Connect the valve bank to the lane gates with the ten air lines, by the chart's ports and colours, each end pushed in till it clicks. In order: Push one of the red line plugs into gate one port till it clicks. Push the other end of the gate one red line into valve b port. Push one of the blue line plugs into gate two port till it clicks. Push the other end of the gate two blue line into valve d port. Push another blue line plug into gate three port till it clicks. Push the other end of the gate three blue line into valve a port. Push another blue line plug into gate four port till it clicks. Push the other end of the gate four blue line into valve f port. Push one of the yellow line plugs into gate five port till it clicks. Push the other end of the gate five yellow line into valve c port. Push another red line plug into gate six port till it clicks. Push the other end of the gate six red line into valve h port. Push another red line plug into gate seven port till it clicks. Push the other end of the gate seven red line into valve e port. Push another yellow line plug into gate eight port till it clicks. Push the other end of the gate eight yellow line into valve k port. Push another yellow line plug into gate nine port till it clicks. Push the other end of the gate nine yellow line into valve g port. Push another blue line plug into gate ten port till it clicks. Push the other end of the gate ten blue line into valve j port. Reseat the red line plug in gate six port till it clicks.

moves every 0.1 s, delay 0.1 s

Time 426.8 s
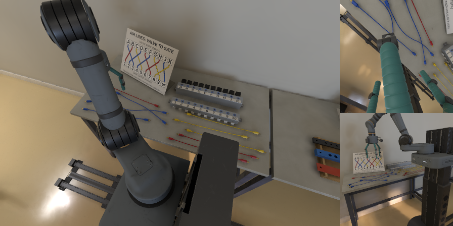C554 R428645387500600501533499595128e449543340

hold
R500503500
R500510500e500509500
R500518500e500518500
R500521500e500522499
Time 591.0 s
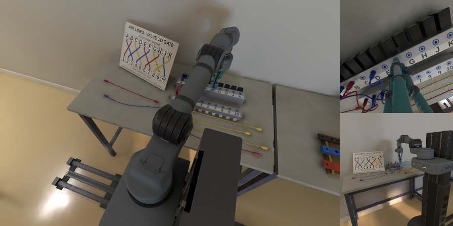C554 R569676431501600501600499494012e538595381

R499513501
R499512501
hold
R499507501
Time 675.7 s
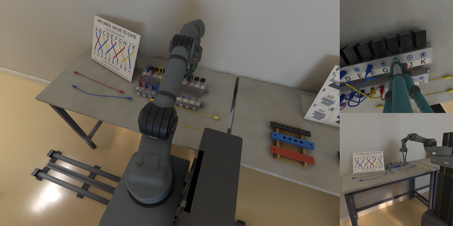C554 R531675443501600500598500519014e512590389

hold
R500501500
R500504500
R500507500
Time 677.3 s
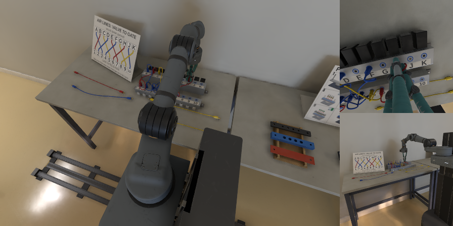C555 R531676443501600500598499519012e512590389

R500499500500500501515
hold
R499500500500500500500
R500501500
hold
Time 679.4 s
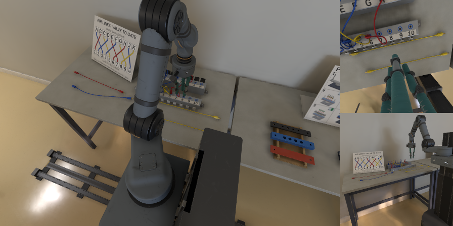C554 R514658393500600501598499520030e493545351

R495505486
hold
hold
hold
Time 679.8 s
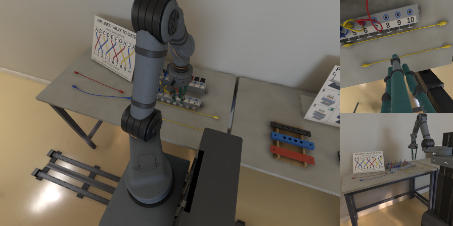C555 R512660387500600500598500520030e492545350

hold
B503500500
B510500500
B520500500
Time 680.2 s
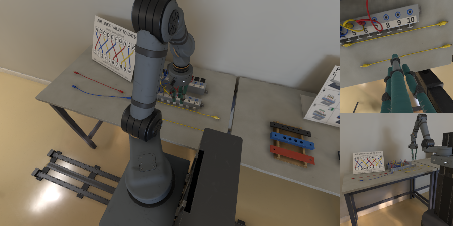C554 R512660387500600500598500520030e491545351

B530500500
B540500500
B548500500
B555500500
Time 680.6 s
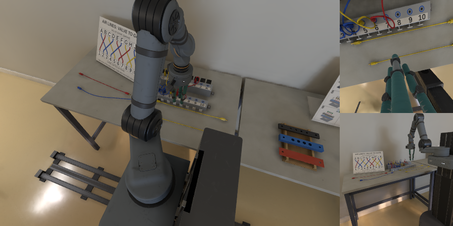C554 R512660387500600500598500520030e489545351

B560500500
B564500500
B566499500
B566499499
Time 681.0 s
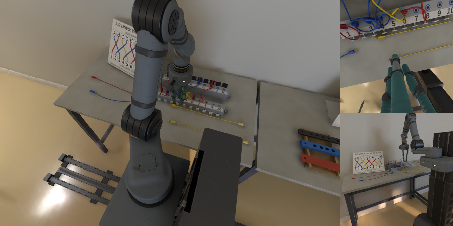C554 R512660387500600500598500520030e489545352

B564500499
B561500500
B556500500
B550500500
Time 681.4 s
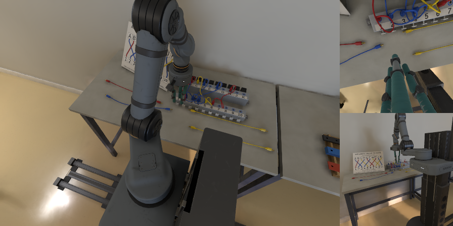C554 R512660387500600500598500520030e490545351

B542500500
B534500500
B524500500
B513500500
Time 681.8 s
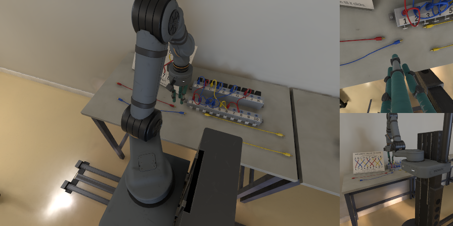C555 R512660387501600500598499520030e492545350

R502500499
hold
hold
hold
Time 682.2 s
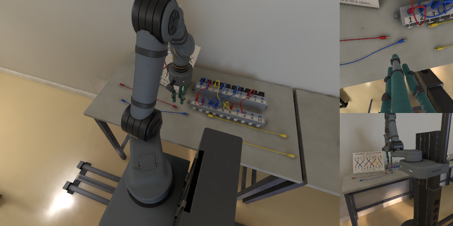C554 R512660387500600500598500520030e492545350

hold
R493500505501504507500
R487500510502507514500
R480501516503508517500
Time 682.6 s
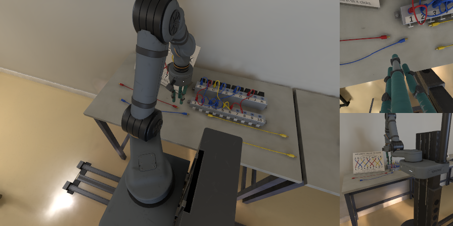C554 R510660388494600501599506516030e496546351

R473502520503509517500
R465504523503509517500
R461505526504509518500
R458506529504509518500
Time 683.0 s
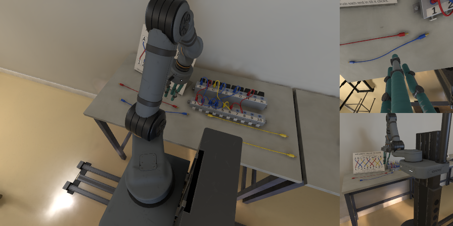C554 R497661397470595506595530504030e500550358

R454507531503509517500
R453508532504509516500
R452509531504508516500
R453509531504508516500
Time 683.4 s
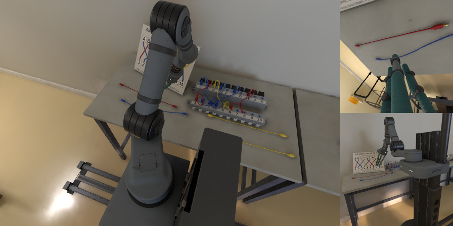C555 R478665410449584515585553494030e499558368

R454511531504509516500
R455513530503509516500
R455514529503509516500
R457516528504509516500
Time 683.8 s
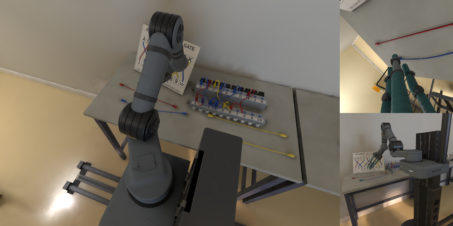C554 R457670423433569525569572486030e495571378

R459518527504510517500
R464521524504510517500
R469523520504510516500
R475525516503509514500
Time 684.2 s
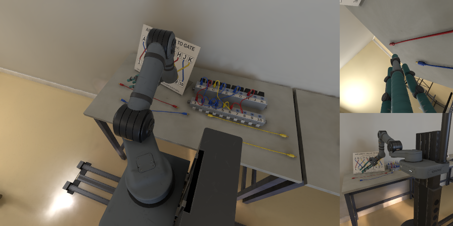C555 R440679434422550537546587482030e491591387

R482525512503507511500
R490516506502504506500
hold
R500500500
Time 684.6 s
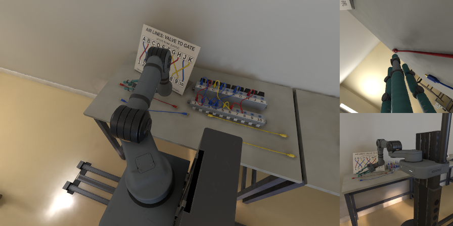C555 R434687438419538545533593482030e489603389

hold
hold
hold
R501500500
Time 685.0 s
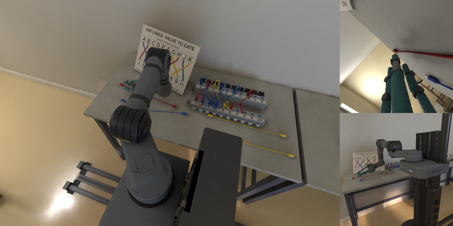C555 R434687438419538545533593482030e489603389

hold
hold
hold
R487503511500499500500
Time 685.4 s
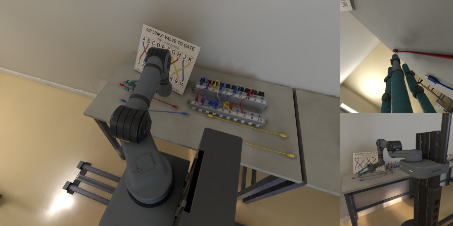C555 R434687438419538545533593482030e489603389

R475506521499497500500
R474510521
R482511516500500500496
R491510508
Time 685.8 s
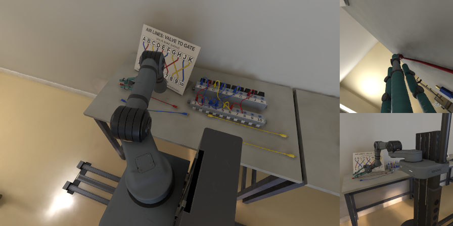C555 R424691447418538542534593482030e481610391

R498508502
R501505500
hold
hold
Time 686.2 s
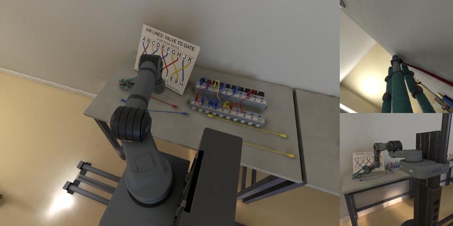C554 R423693447418537543533593483026e480612392

R500503500499500499495
hold
hold
R499502498499500500480
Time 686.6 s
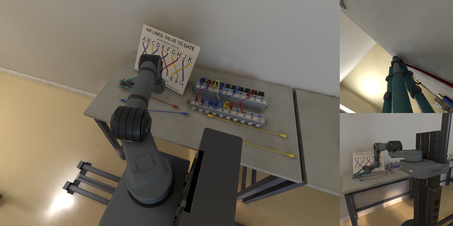C554 R424693448418538543534593482021e480612392

hold
hold
hold
hold
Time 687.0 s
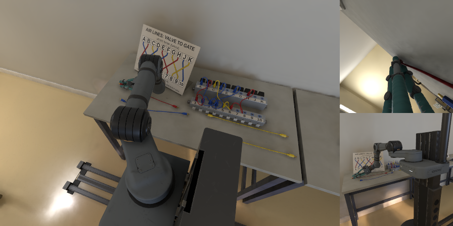C554 R424693448418538543533593482018e480612392

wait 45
R500501499
R500496499
R500489499
R500480500
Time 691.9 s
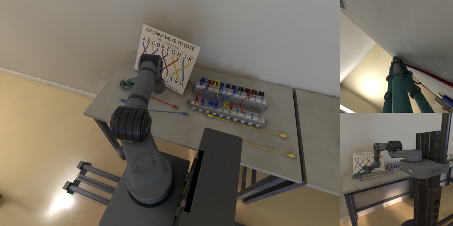C555 R424692447418538542534592482018e480609391

R500478500
R499486500
hold
hold
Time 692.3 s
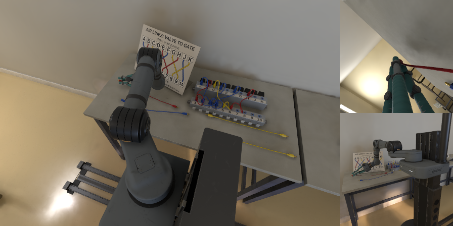C554 R424685447418539542534592482018e480604391

R500500500
hold
R500499499
R501490490500500499500
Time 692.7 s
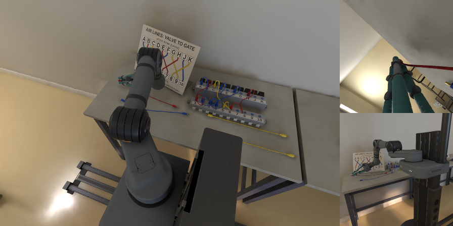C554 R424685447418538542534592482018e480604391

R501478476500499498500
R501475462500498496500e501459489
R502480452499497495500e503461487
R502487449499497494500e502464485
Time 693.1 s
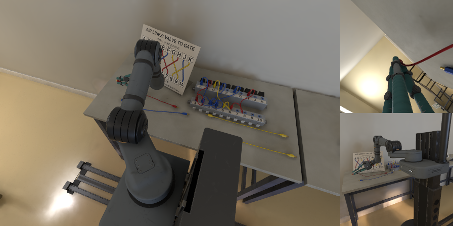C554 R424676435420542542538591482018e480587386

R501491448499496493500e500468481
R501492446498495492500e500470480
R502493445498495491500
R504493446498496491500
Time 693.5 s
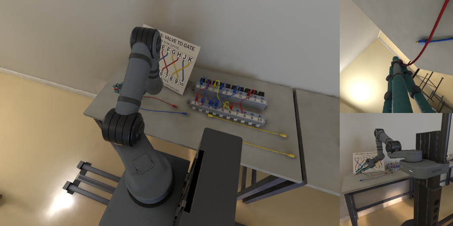C554 R425672411424552538549585482018e480574377

R507493447498496491500e500474470
R513493448498495491500
R520494449498495491500
R529496455498496491500
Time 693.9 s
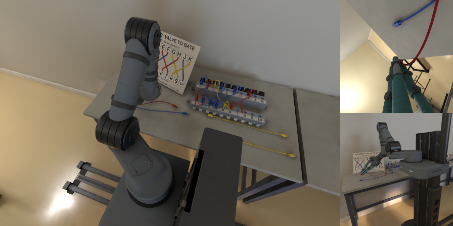C554 R430668388430563534561577484018e483562362

R536497460497496491500
R542498466497496490500
R547500473497496490500
R550501479497496491500e509489469
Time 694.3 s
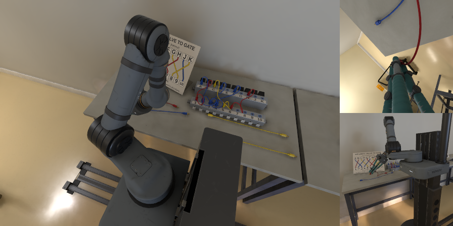C554 R446666372437572529572568485018e489554344

R553501482498496491500e504492470
R552501481498496490500e504494476
R554501482498496489500e506494482
R554501483497497489500
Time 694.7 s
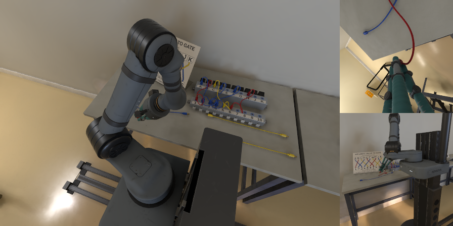C554 R469667364446581525581558488018e492552333

R554501483497497490500
R553501482498496490500
R554501482498496490500
R554501482498497490500
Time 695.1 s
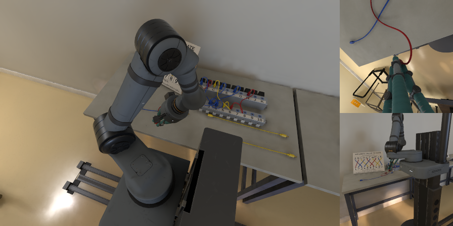C554 R491667356458588520589545491018e497551329

R553501483498497490500
R554501483498497490500
R554500482498497490500
R554500482499497490500
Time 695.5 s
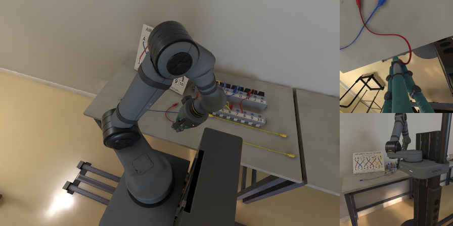C554 R515667348469594516595532494018e504551327

R554501482499497490500
R554501482498497490500
R553501482498497490500
R553501483499497489500
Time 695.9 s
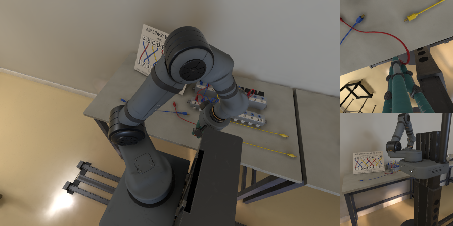C554 R538667340482597513598519499018e512553325

R553501483499497489500
R553501482498497490500
R552500482498497490500
R552500483499497490500
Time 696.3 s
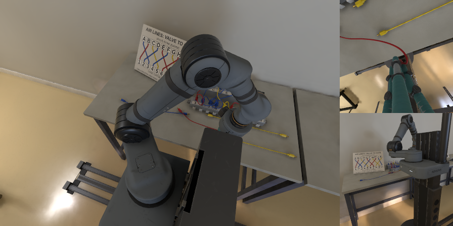C554 R561667332495599510600505503018e521556323

R552501483499497490500
R553501487499497490500
R554500493499497490500
R549498509499497489500
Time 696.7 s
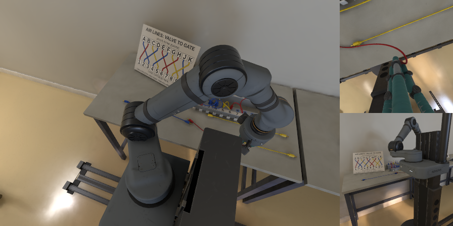C554 R584668326508599509599491508018e531562321

R540497527499497489500
R524496542498497489500
R510496551499497490500
R499496554499497490500
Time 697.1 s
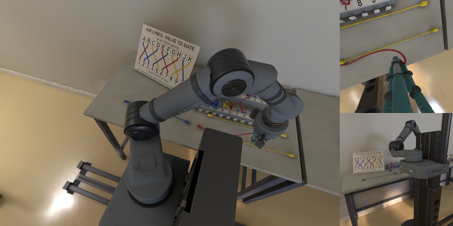C555 R599666338522597507596477513018e531564329

R494496554499497491500
R492496555499498492500
R493497553499498494500
R496498537500498496500
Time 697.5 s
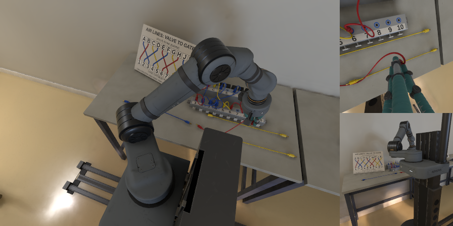C554 R597665362534594506592465517018e524566342

R498499515
R499499501501500500500
hold
R500501500
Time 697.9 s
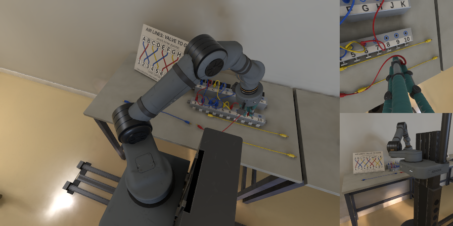C554 R596664369536593507591463518018e523566344

R500501506
R497502525
R495504542500500499500
R495511545
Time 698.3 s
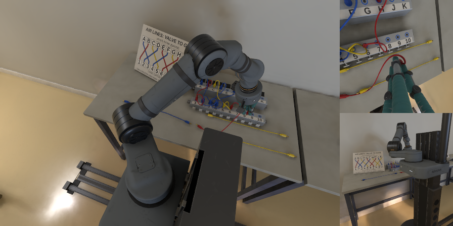C554 R595665376536593507591464518018e523569349

R496517537
R498519521
R499517508
R499510502
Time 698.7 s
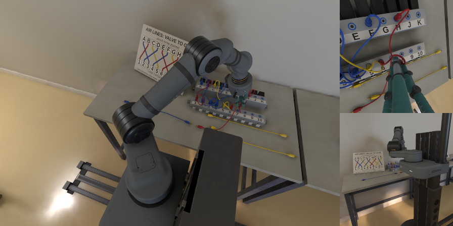C555 R594672389536593506591463518018e524576356

hold
R500500500
hold
hold
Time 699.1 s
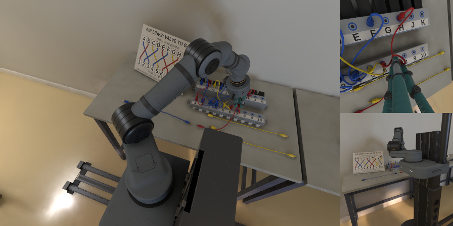C554 R594673389537593507591463518018e524576356

hold
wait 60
R504504499499500499500
R508509499
R507511500499500499500
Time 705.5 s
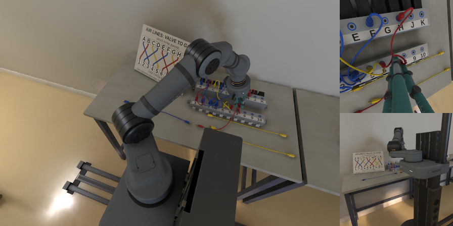C554 R595675389537593506591462518018e525578357

R501511499
R493506498
R486502497
R483500496
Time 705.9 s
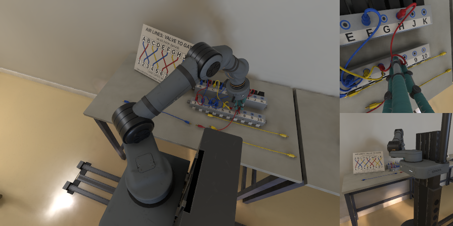C555 R594678389538592506590461518018e523579356

R484500496
R490500498
R497498500
R503494501
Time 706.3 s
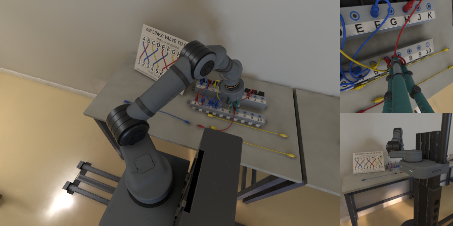C554 R589678388538592506590461518018e520577356

R507491502
R510490503
R511492503
R508496501
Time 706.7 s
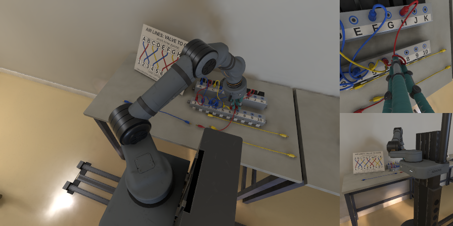C554 R592674388538592506591462518018e523576356

R503499500
hold
R500499500
hold
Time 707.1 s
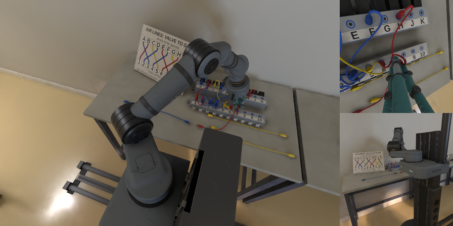C554 R594674389538592506590462518018e523576356

hold
R493504502
R488508503
R491510502
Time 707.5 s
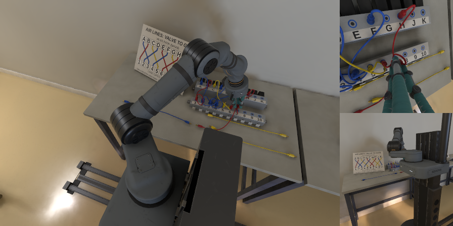C554 R591675389538592506591462518018e521577356

R498510501
R510507497
R521504494
R525501493
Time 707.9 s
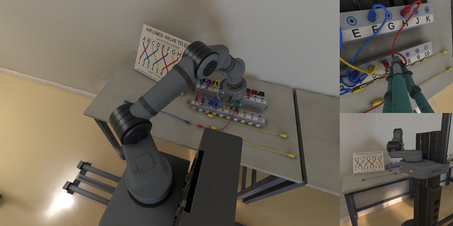C555 R595678388538592506591462518018e525579357

R524499493
R514499496
R504497500500500500500
R494493503
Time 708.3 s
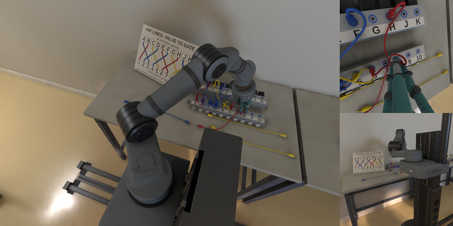C554 R601678386537593506591462518018e530580356

R488490504
R483490504
R482492504
R488497503
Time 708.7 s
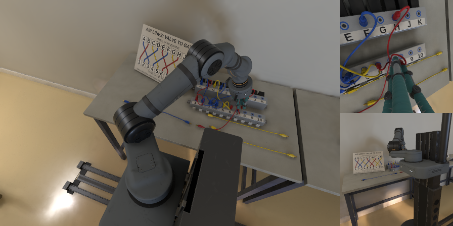C554 R595674388538592506591462518018e524576356

R496499501
hold
hold
hold
